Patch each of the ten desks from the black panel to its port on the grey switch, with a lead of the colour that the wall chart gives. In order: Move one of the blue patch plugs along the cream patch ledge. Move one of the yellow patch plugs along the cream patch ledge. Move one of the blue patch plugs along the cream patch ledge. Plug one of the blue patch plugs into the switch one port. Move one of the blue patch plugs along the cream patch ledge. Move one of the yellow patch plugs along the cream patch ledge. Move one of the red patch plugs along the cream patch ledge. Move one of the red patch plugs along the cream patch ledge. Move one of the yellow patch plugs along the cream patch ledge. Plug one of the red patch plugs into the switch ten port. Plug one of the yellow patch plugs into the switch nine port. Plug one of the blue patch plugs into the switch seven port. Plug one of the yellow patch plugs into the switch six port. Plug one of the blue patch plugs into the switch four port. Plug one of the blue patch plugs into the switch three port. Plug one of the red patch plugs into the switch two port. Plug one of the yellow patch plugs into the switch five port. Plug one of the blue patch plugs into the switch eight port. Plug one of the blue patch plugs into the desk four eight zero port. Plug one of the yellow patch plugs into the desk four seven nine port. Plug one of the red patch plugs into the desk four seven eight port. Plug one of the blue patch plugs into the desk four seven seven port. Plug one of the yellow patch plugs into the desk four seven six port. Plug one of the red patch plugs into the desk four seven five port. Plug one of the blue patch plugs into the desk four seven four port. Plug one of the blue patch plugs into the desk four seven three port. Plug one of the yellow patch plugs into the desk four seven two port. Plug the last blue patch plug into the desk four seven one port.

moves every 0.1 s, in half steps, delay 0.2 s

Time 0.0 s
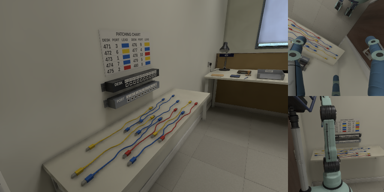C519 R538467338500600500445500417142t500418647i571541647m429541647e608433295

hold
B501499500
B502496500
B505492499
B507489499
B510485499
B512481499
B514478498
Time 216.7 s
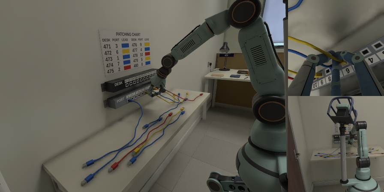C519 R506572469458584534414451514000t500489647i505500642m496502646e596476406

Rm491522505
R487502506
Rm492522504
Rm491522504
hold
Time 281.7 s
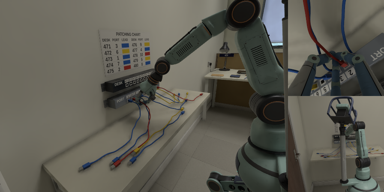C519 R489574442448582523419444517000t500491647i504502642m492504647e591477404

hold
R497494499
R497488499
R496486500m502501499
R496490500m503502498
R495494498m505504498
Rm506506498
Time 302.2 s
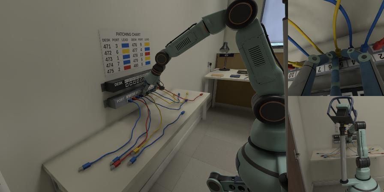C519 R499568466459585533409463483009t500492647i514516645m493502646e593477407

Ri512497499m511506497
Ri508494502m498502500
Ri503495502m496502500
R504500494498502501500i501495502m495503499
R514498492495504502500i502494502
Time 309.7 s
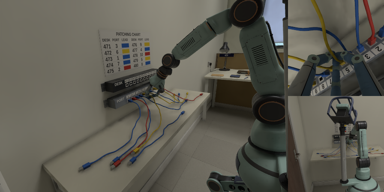C519 R502571461449582524419444518000t500490648i505501643m494503646e597475405

R491500509m497519504
Rm495520505
R491502509m494521505
R490502511m493522506
R486500513m492522505
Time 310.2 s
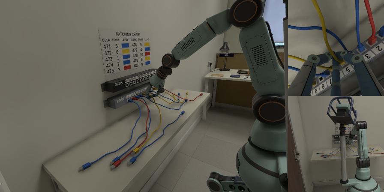C519 R502572461449582524419444518000t500490648i505501643m495503646e596475405

Rm491522505
R488500508
R488500508m490521505
hold
Rm491520505
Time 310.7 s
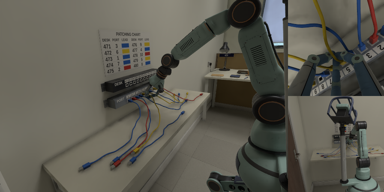C519 R501572462449582524419444518000t500490648i505501643m493504647e596476406

Rm491520504
hold
hold
hold
Ri509507504m492520505
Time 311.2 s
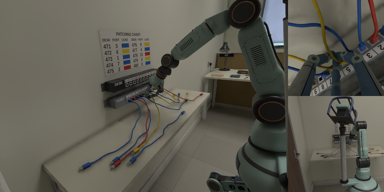C519 R501572462449582524419444518000t500490648i504501643m493504646e595476406

Rm494519505
Rm495519505
Rm496518505
Rm496519505
Rm495520505
Rm494520504
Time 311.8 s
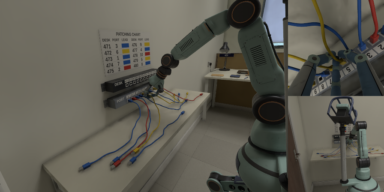C519 R501572463449582524419444518004t500491647i512507646m494503646e595476406

Rm493521504
Rm493520503
hold
Rm493521503
Rm492521504
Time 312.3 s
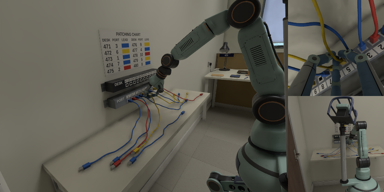C519 R501572463449582524419444518004t500491647i512507646m494503646e595476406

Rm492521505
R500502500m494520505
R511504495499498503500m496519505
R514502492493498508500m496516504
R512498492486496513500m497509503
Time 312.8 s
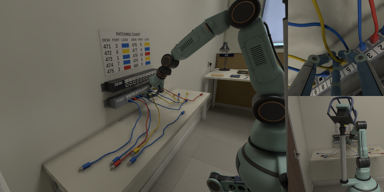C519 R502572462448582524419444518006t500492647i512509646m493508647e597475406

R509498496488496512500m501498501
R505496498491498509500m503493499
R504498498494498505500
R502500499m502497499
R500500500500500500500
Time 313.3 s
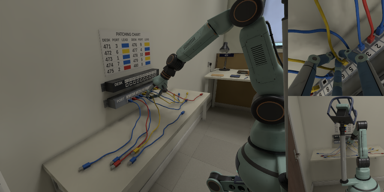C519 R504572461441579516424439521010t500492647i513508646m489512651e598475405

R500500500
hold
Ri510505500m502497498
Rm502496498
Ri510506500m502496498
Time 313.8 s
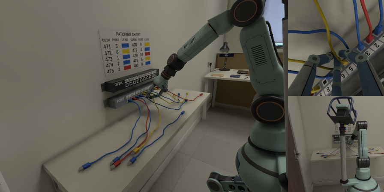C519 R505572460440579515424439522008t500492647i513508646m491509650e598475406

Ri507504500
Rm500498499
Rm500499499
hold
hold
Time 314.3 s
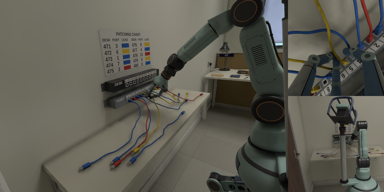C519 R505572461441579515424439522013t500492647i524514646m493505648e598475406

hold
hold
hold
R508488503
R516474506
R521458502500504500500
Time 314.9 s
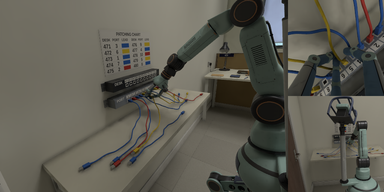C519 R505572461441579514424439522014t500492647i525514646m492505647e598475406

R524452496501510497500
R533470490502520495500
R538496487501530493500
R538506487503536492500
R536508488502536490500
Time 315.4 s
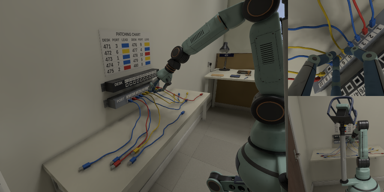C519 R512563460444580522425440530015t500492647i526515646m492505647e606472399

R536510488500536491500
R536512488500536491500
R537512490500536491500
R537512490500538491500
R537512490499536492500
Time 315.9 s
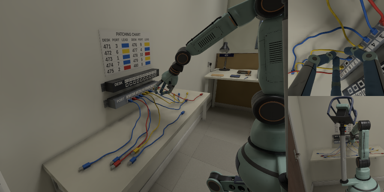C519 R523566457461584538435446553015t500492647i526515646m492505647e612470395

R536514488499536492500
R534514489498536490500
R534514489498538490500
R533514490497536493500
R535514491497536493500
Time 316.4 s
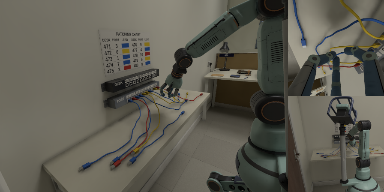C519 R535570454485587548454451575015t500492647i526515646m492505647e613470396

R535514491494536492500
R533516490494536492500
R533516490494536492500
R535514491495536494500
R533514491493534494500
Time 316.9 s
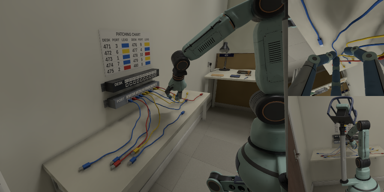C519 R545574451507589545479457588015t500492647i526515646m492505647e609471397

R533516491493534494500
R530520493493532494500
R524526496496526495500
R514532496497514497500
R504534498
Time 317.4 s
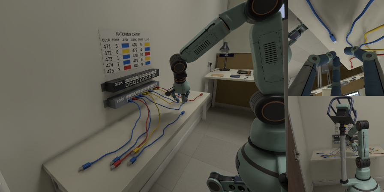C519 R553579449522591536503463593015t500492647i526515646m492505647e606472399

R500522500
R500506500500500500500
hold
hold
R500510500
R501522502500502500500
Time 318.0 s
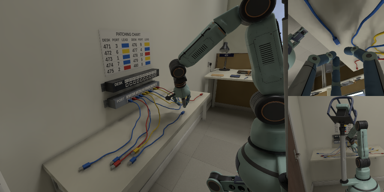C519 R554584449525591534506464593015t500492647i526515646m492505647e601473401

R501536502498502501500
R501544502498502501500
R500540500
R498530501
R500522500
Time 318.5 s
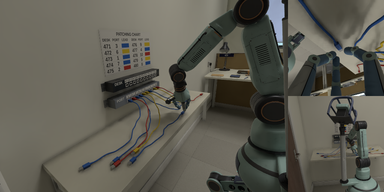C519 R555591449525591533508464593015t500492647i526515646m492505647e597475403

R500514500
hold
hold
Rt500499500
Rt500498500
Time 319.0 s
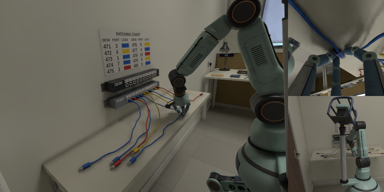C519 R554596449525591533508464593015t500492646i526515646m492505647e593476405

Ri491495501
Rt500496501i488493499
Rt500499501i484491493
Rt500500502i483490492
Rt500502502i484490491m502500499
Ri485489491m504500499
Rt500503499i486488490m506501498
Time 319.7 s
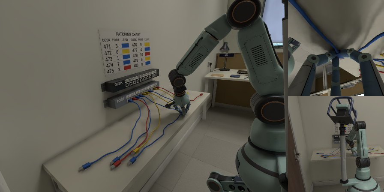C519 R554596449525591533508464593009t500491647i516511645m491504647e594476404

Rt500504497m507501497
Rt500504496m508501497
Rt500505494m509501496
hold
hold
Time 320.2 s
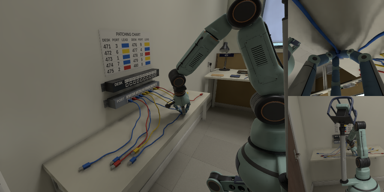C519 R554596449525591533508464593008t500491647i515511645m492504647e594476404

Rt500504501m501502501
Rt500506502m501503501
R500498500t500509501
R501494502t500509499m503504500
R502482504t500510496m505503499
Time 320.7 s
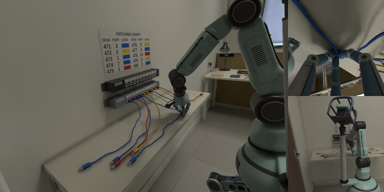C519 R554596449525591533508464593009t500491648i515511644m492503647e594476404

R501466502t500510492m506503498
R500452500500494500500
R501448502499486498500
R498456505498476496500t500500498m501498499
R493466510498468495500t500499497m501497498
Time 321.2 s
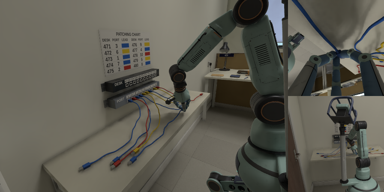C519 R554589449524591533506464593008t500492648i516511644m493505647e599474402

R487474515499466494500t500501497m502497498
R482480519499464494500t500506496m504501498
R479482522499464494500t500511496m506505499
R478482523500464496500t500516496m508509500
R478482523500464496500
